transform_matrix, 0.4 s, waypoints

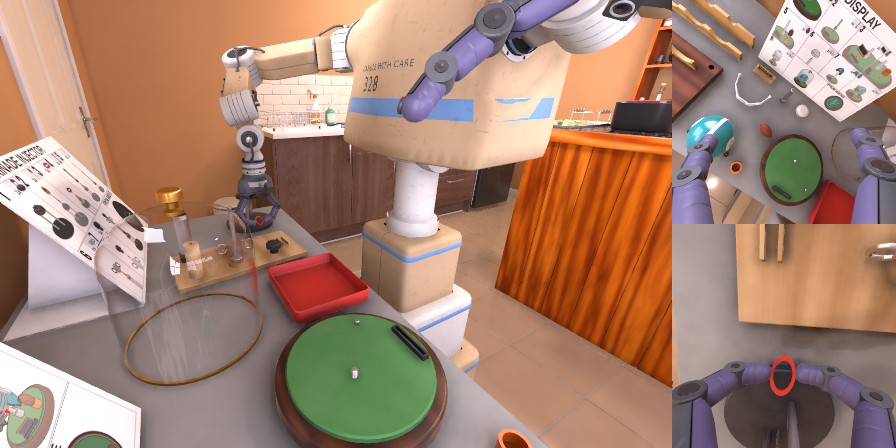R 311 -267 806, 0 0 -100, 99 11 0, 19, tips 0 -19 129, 0 17 130. L 345 436 1114, 55 3 -83, 54 -78 33, 126, tips 0 75 146, 0 -74 147. Base. Camera 520 516 1139, -46 -80 -39, -87 50 1
right matrix: -0.109 0.994 -0.003 0.311 0.994 0.109 0.004 -0.267 0.004 -0.003 -1.000 0.806; gripper: 0.019; thumb: 0.000 -0.019 0.129; index: 0.000 0.017 0.130
left matrix: 0.636 0.537 0.554 0.345 0.628 -0.777 0.033 0.436 0.448 0.327 -0.832 1.114; gripper: 0.126; thumb: 0.000 0.075 0.146; index: 0.000 -0.074 0.147
base: 0.000 0.000 0.000

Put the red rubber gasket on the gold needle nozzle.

right matrix: -0.601 0.790 -0.119 0.311 0.780 0.613 0.129 -0.276 0.175 -0.016 -0.984 0.876; gripper: 0.017; thumb: 0.000 -0.019 0.130; index: 0.000 0.016 0.129
left matrix: 0.635 0.537 0.555 0.345 0.628 -0.778 0.033 0.437 0.450 0.327 -0.831 1.114
base: 0.000 0.001 0.001
